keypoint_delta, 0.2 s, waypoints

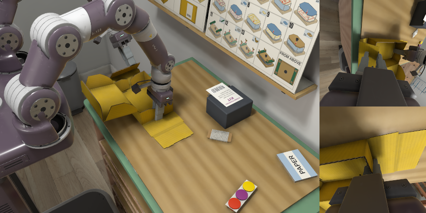R -55 788 833, -14 99 -9, 52 0 -85, 7. L -160 701 1058, 36 85 -39, 42 -52 -74, 25. Base. Camera 814, -4 67 74, 100 6 0

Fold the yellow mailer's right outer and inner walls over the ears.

R496510501503500493497500503 L491490519506492488493508510 B500500500
